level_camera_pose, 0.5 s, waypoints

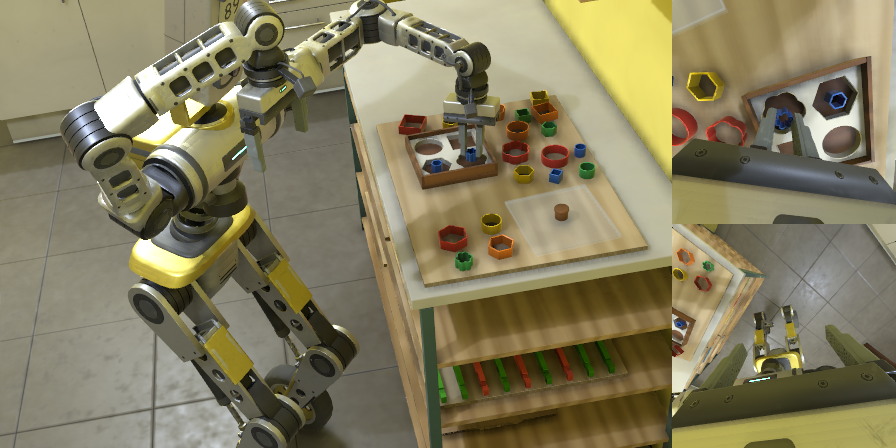R -182 831 1257, 0 100 0, -53 0 -85, 110. L 164 1185 1700, -4 99 -12, -94 1 35, 23. Base. Camera 1247, -7 62 78, 99 11 0
R455708564500600500447500415110 L541796675496599488406501535023 B500500500

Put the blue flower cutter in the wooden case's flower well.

L541799675496599487406500535021
